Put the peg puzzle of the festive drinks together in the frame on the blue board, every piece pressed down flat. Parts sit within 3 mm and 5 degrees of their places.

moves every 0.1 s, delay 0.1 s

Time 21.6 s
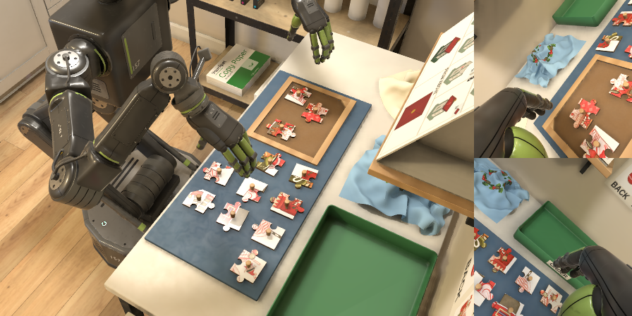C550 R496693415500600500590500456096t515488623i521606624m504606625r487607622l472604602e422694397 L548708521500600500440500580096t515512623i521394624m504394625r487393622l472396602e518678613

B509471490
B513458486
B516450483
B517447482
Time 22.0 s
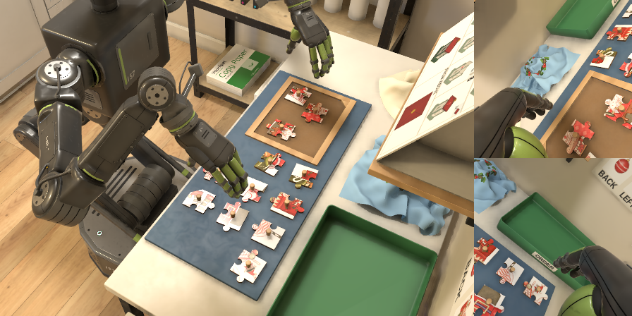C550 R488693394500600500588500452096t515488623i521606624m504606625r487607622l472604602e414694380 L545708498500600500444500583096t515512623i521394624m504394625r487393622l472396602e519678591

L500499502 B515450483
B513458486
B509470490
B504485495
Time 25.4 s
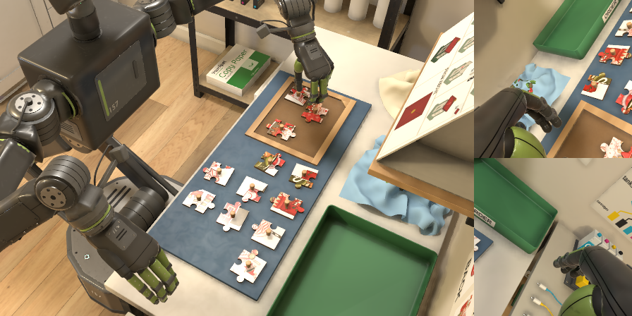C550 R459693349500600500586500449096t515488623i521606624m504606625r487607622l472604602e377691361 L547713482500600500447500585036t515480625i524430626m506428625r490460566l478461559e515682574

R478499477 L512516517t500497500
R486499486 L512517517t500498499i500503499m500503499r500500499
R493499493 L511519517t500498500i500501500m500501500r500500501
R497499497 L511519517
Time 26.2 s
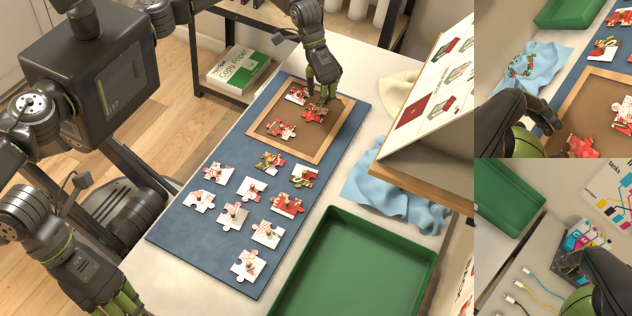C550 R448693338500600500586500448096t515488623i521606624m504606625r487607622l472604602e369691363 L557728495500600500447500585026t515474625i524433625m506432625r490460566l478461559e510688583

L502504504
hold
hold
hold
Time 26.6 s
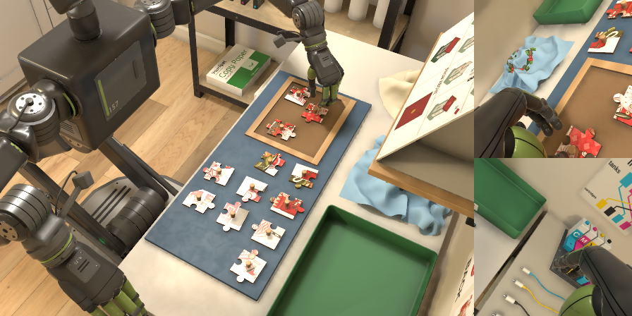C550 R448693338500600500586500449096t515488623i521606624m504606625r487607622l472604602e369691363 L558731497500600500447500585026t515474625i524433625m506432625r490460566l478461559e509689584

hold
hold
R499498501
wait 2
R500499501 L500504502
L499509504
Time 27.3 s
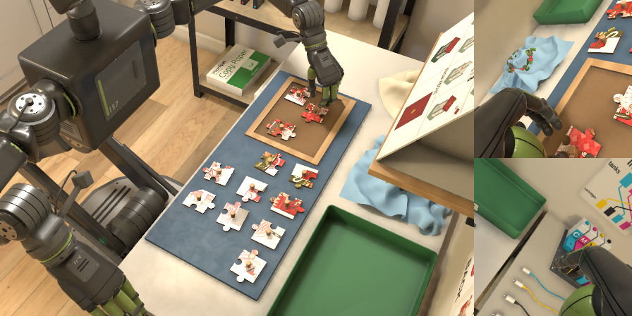C550 R448693338500600500586500449096t515488623i521606624m504606625r487607622l472604602e369691363 L558731497500600500447500585026t515474625i524433625m506432625r490460566l478461559e509689584

L499511504
L500510504
L500511503
L500511502
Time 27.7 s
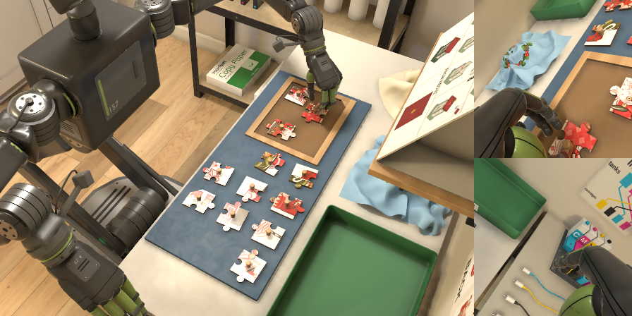C550 R448693338500600500586500449096t515488623i521606624m504606625r487607622l472604602e369691363 L558737498500600500447500585026t515474625i524433625m506432625r490460566l478461559e508691585

L499510500
L499509500t500494500i500504500m500505500
L500506500
L500503501i500505500m500505500
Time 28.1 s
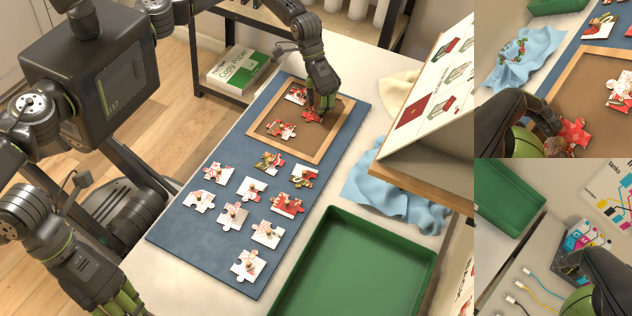C550 R448693338500600500586500449096t515488623i521606624m504606625r487607622l472604602e369691363 L558741498500600500447500585019t515470625i524436625m506436626r490460566l478461559e508691585

Lt500495500i500505500m500505500
Lt500495500i500505500m500505500
Lt500495500i500505500m500505500
Lt500499500i500501500m500501500
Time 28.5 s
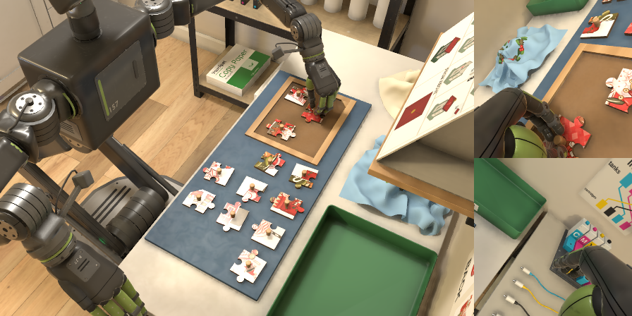C550 R448693338500600500586500449096t515488623i521606624m504606625r487607622l472604602e369691363 L558742498500600500447500585008t515464625i524441625m506442626r490460566l478461559e508692585

Lt500497499i500502500m500502499r500500498l501499499
Ll501499498
L500497500t500496499m500502499r500500497
L500494500i499502499r500499498
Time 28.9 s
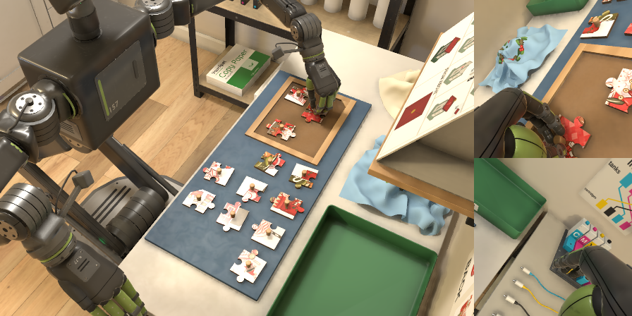C550 R448693338500600500586500449096t515488623i521606624m504606625r487607622l472604602e369691363 L558741498500600500447500585006t515463624i524442626m506443625r490460564l479460558e508692585

L500490500r500499498l500500499
L499488501
L499488501
L500490500
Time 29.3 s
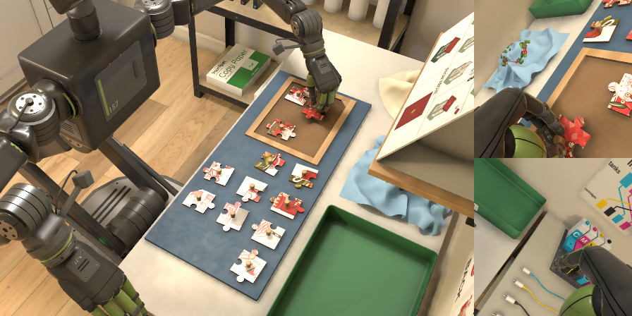C550 R448693338500600500586500448096t515488623i521606624m504606625r487607622l472604602e369691363 L558737498500600500447500585005t515463624i524442625m506443625r490459563l479460557e508691585

L500494500
hold
hold
L501494502
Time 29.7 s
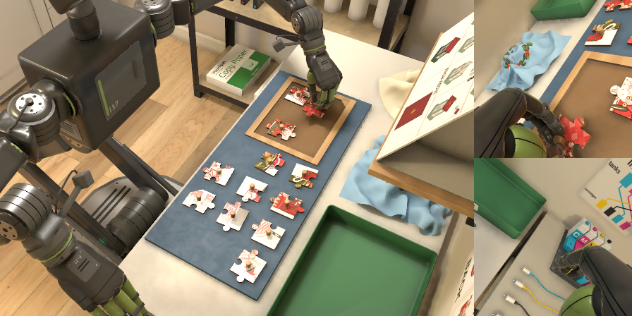C550 R448693338500600500586500449096t515488623i521606624m504606625r487607622l472604602e369691363 L558736498500600500447500585005t515463624i524442625m506443625r490459563l479460557e508690585

L502490505
L503489509
L505492511
L504502509499500501500
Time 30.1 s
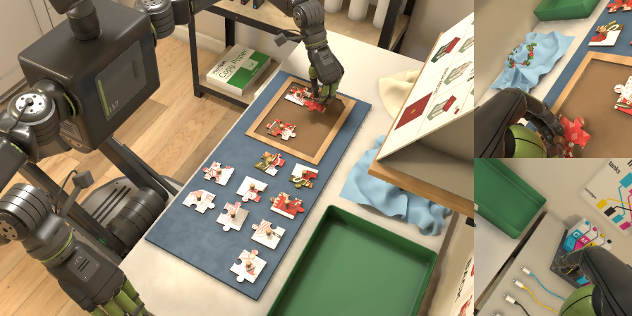C550 R448693338500600500586500449096t515488623i521606624m504606625r487607622l472604602e369691363 L560732501500600500447500585005t515463624i524442625m506443625r490459563l479460557e507690586

L502513506
L501518503
L500517501
Re500501500 L500512500e500499500
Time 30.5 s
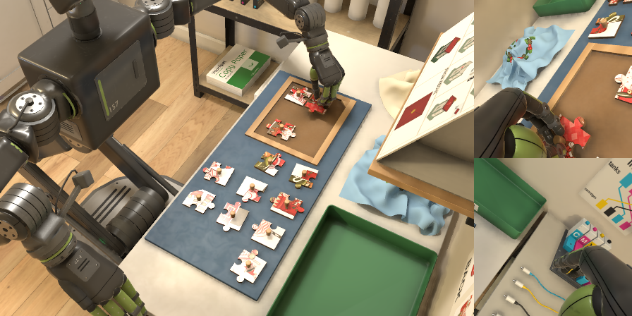C550 R448693338500600500586500449096t515488623i521606624m504606625r487607622l472604602e369691363 L560739503499600499447500585005t515463624i524442625m506443625r490459563l479460557e506691587

L499507500
L500504501
L499504501t500498500
Lt500499500i500501500
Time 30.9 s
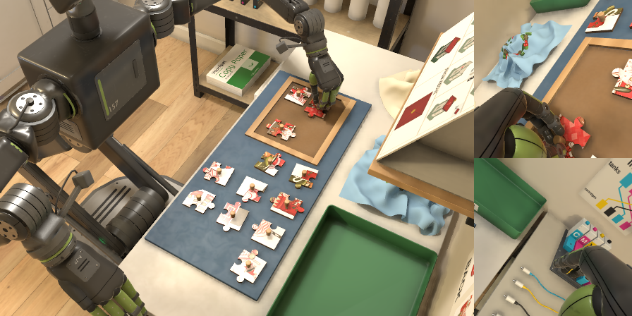C550 R448693338500600500586500449096t515488623i521606624m504606625r487607622l472604602e369691363 L560742503499600499447500585006t515463624i524442625m506443625r490459563l479460557e506691587

L500498500t500501500i500499500m500499500
Lt500503500i500496500m500496500
Lt500505500i500494500m500494500
Lt500510500i500491500m500490500r500500502l500500501
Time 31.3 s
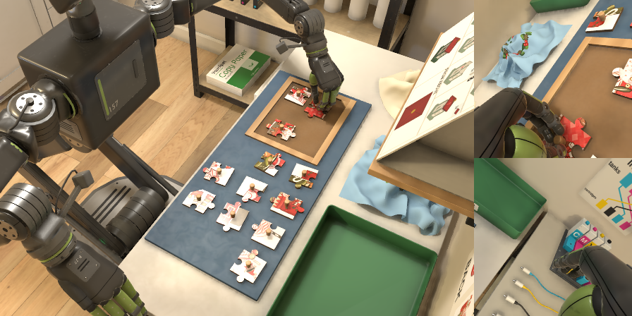C550 R448693338500600500586500449096t515488623i521606624m504606625r487607622l472604602e369691363 L560741503499600499447500585011t515465625i524438625m506440625r490459563l479460557e507691587

Li500494500m500493501l500500502
Li500497500r500500502
Lr500500502
L499498501l500500501
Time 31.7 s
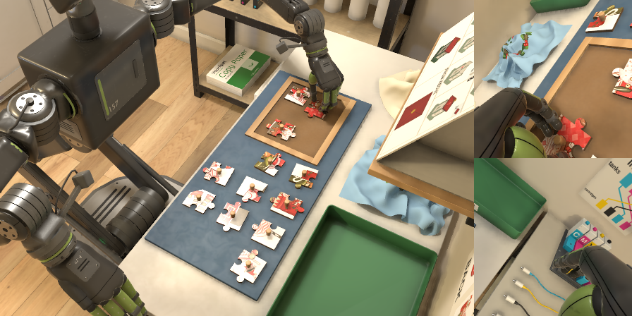C550 R448693338500600500586500449096t515488623i521606624m504606625r487607622l472604602e369691363 L560741503499600499447500585026t515473625i524432625m506433625r490459565l478460559e507691587

L499493501
L499487500
L497484498
L492484495
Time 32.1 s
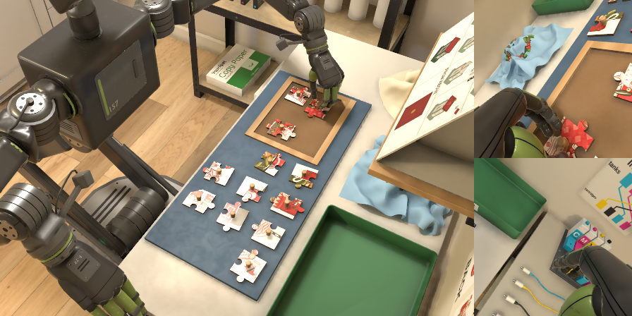C550 R448693338500600500586500449096t515488623i521606624m504606625r487607622l472604602e369691363 L560737502499600499447500585026t515474625i524433625m506433626r490459566l478460559e506690587

L482486486
L471490478500501500500
L462497471
L458503468501501500500
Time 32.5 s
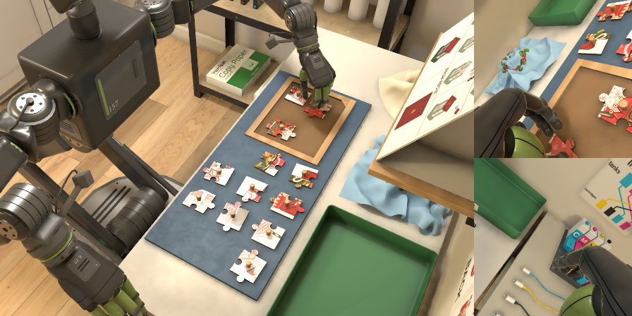C550 R448693338500600500586500449096t515488623i521606624m504606625r487607622l472604602e369691363 L551733496499600499448500585026t515474625i524433625m506433626r490459566l478460559e507690586

L460506470e510497487
L467507475500501499500e510498488
L478506484e507500491
L488504492e504500495
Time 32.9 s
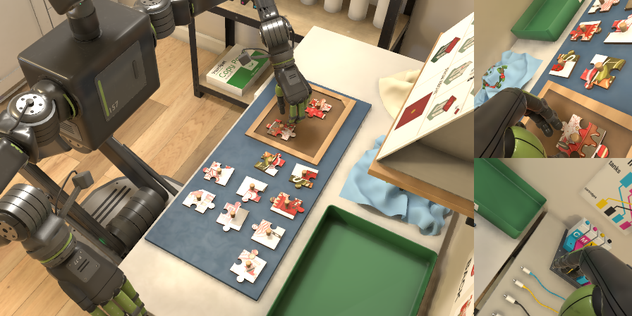C550 R448693338500600500586500449096t515488623i521606624m504606625r487607622l472604602e369691363 L535736483501600500449500586026t515474625i524433625m506433626r490459566l478460559e511689581

L495502498
hold
hold
hold
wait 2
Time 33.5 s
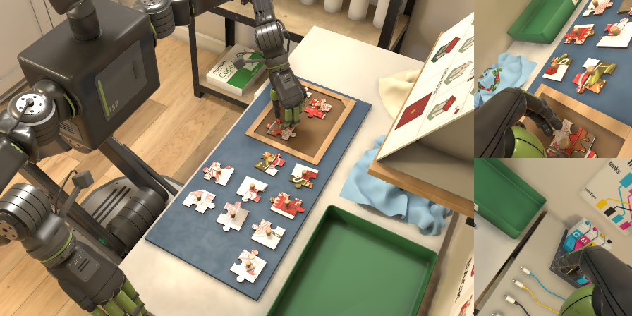C550 R448693338500600500586500449096t515488623i521606624m504606625r487607622l472604602e369691363 L533737482500600500449500586026t515474625i524433625m506433626r490459566l478460559e512689580

L501500501
hold
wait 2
L499503500
L499507500
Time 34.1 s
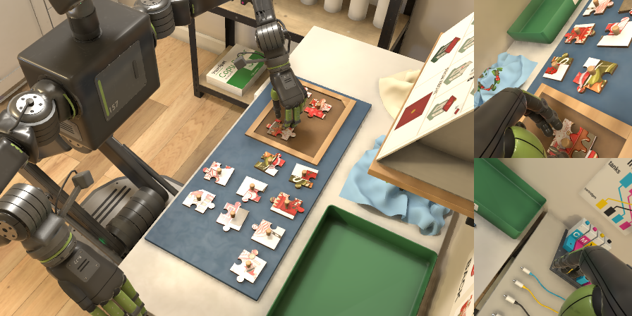C550 R448693338500600500586500449096t515488623i521606624m504606625r487607622l472604602e369691363 L533738482500600500449500586026t515474625i524433625m506433626r490459566l478460559e512689580

L499509500
L500508501t500494500i500505500m500506500
L500506501
L500504501t500494500i500505500m500506500
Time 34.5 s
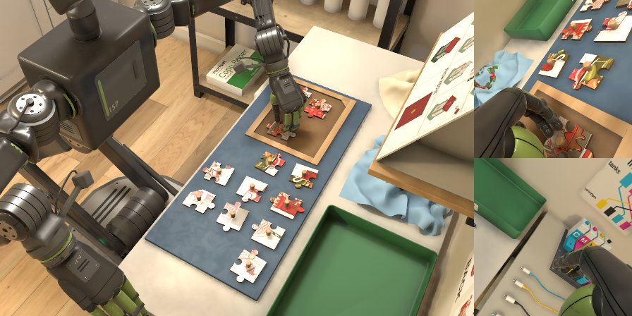C550 R448693338500600500586500448096t515488623i521606624m504606625r487607622l472604602e369691363 L533741482500600500449500586019t515470625i524436626m506437626r490459566l478460559e512691580

Lt500495500i500505500m500506500
Lt500495500i500505500m500506500
Lt500495500i500506500
Lt500497499i500502499m500502499
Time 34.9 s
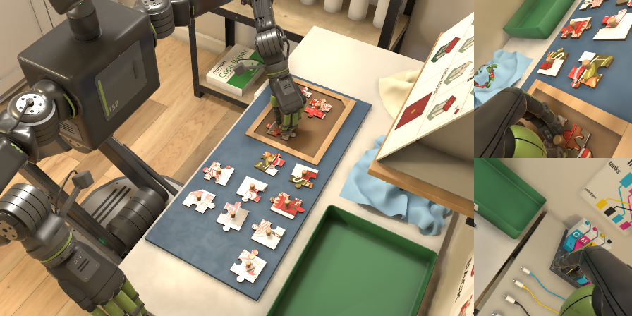C550 R448693338500600500586500449096t515488623i521606624m504606625r487607622l472604602e369691363 L533742482500600500449500586007t515464625i524441626m506444626r490459566l478460559e512691580

Lt500497499i500502499m500501499r500500498l501500499
Lt500496499i500502499m500502499l501500498
L500497500r500500497
L500494500i499503500l500500498
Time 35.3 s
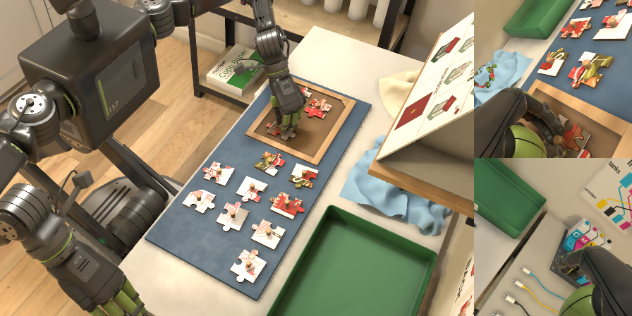C550 R448693338500600500586500449096t515488623i521606624m504606625r487607622l472604602e369691363 L533741482500600500449500586005t515463624i524442625m506445625r490459564l479460558e512691579

L500490501
L500488501t501497499
L500488501
L500490501
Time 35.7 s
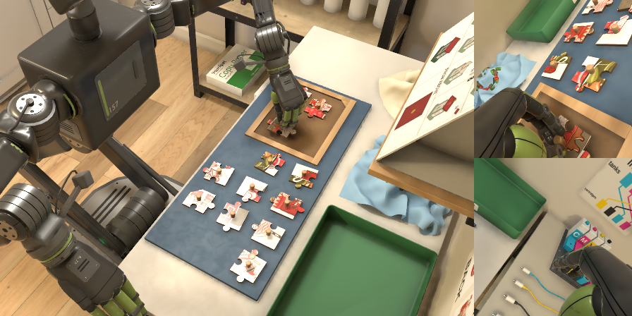C550 R448693338500600500586500449096t515488623i521606624m504606625r487607622l472604602e369691363 L533738482500600500449500586005t515463624i524442626m506445625r490459563l479460557e512690580

L500494500
hold
hold
hold
L504495503
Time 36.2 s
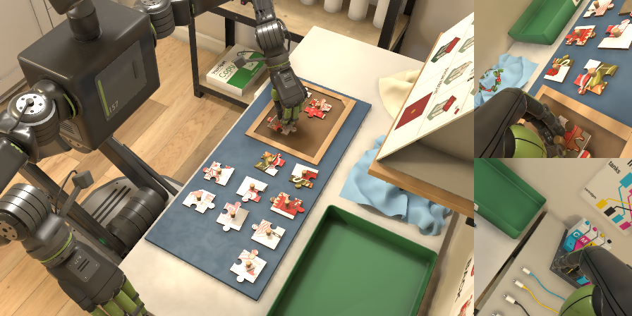C550 R448693338500600500586500449096t515488623i521606624m504606625r487607622l472604602e369691363 L533736482500600500449500586005t515463624i524442626m506445625r490459563l479460557e512689579

L510491506499500501500
L520489511498500501500
L527492515497500501500
L523501513497500501500
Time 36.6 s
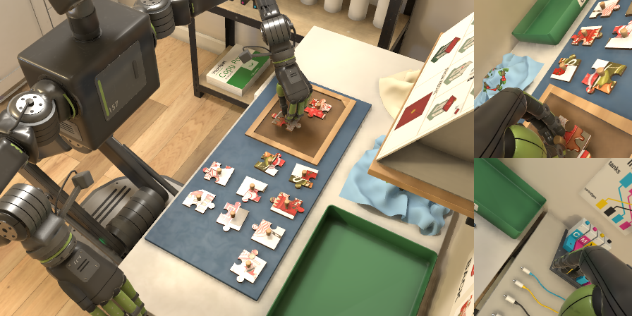C550 R448693338500600500586500449096t515488623i521606624m504606625r487607622l472604602e369691363 L539732485499600498449501586005t515463624i524442626m506445625r490459563l479460557e510689582

L514511508497500500500
L506514504498500500500
L501513502
L499507501
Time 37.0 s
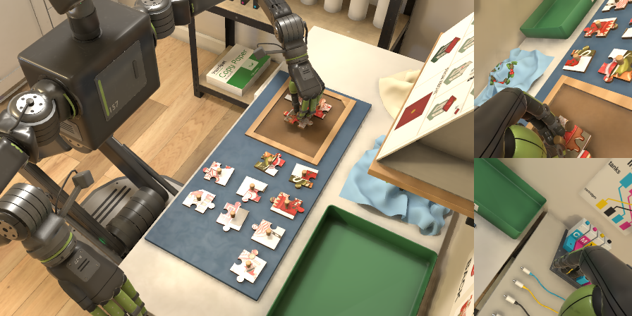C550 R448693338500600500586500449096t515488623i521606624m504606625r487607622l472604602e369691363 L545737488498600495449504586005t515463624i524442626m506445625r490459563l479460557e509691584

L499502500
hold
hold
L500501501499501500500
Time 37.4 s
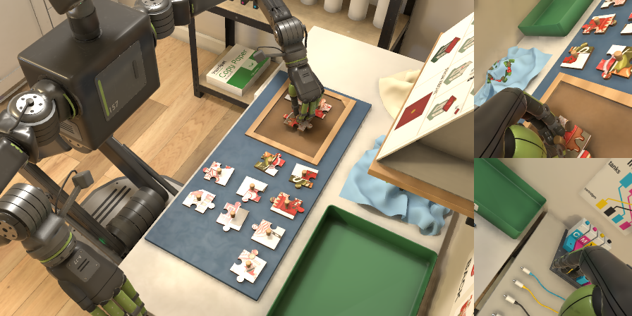C550 R448693338500600500586500449096t515488623i521606624m504606625r487607622l472604602e369691363 L545738488498600495449504586005t515463624i524442626m506445625r490459563l479460557e509691584

L500502500
L500503501
L499503500
L499503500
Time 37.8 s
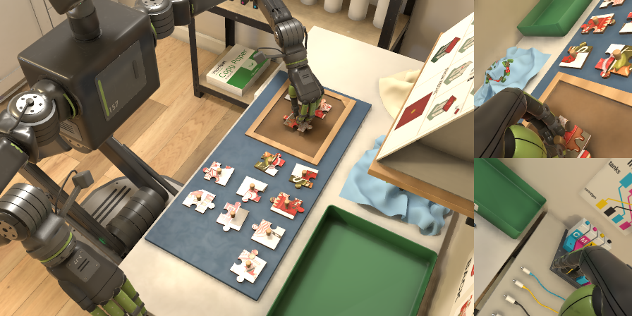C550 R448693338500600500586500449096t515488623i521606624m504606625r487607622l472604602e369691363 L545740488498600494450504586005t515463624i524442626m506445625r490459563l479460557e509691584

L500502500
L500502501
L500502501
hold
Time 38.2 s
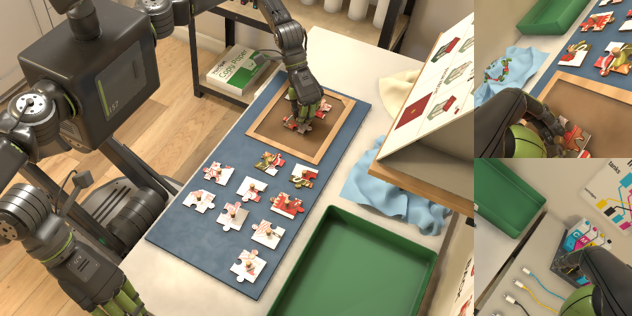C550 R448693338500600500586500449096t515488623i521606624m504606625r487607622l472604602e369691363 L545741488498600494450504586005t515463624i524442626m506445625r490459563l479460557e509692584

hold
hold
L499501501
L499502501t500498499
Lt500499500i500501500m500501500
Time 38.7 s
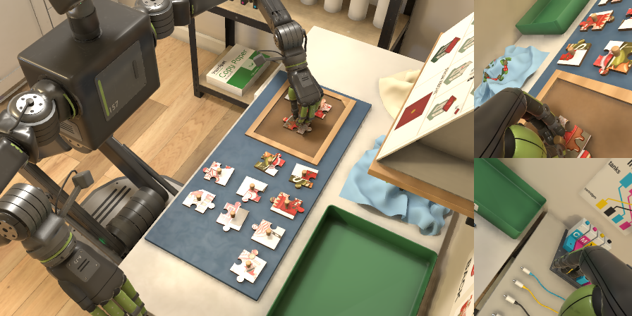C550 R448693338500600500586500449096t515488623i521606624m504606625r487607622l472604602e369691363 L545742488498600494450504586005t515463624i524442626m506445625r490459563l479460557e509692584

L500498500t500501500i500499500m500499500
Lt500503500i500496500m500496500
Lt500505500i500494500m500494500
Lt500510500i500490499m500488500r500500502l500500501
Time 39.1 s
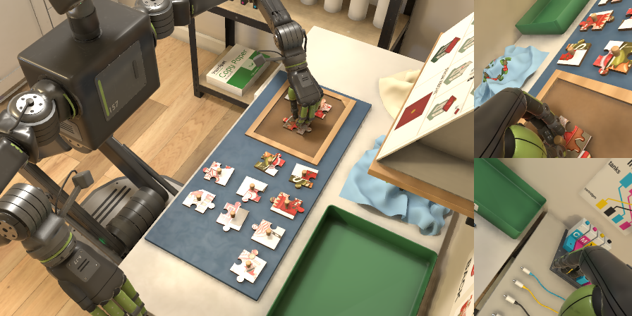C550 R448693338500600500586500449096t515488623i521606624m504606625r487607622l472604602e369691363 L545742488498600494450504586009t515465624i524440626m506443625r490459563l479460557e509692584

L500499501t500508500i500493499m500491500l500500502
hold
Li500499500r500500502
L500498501l500500501
L500492501
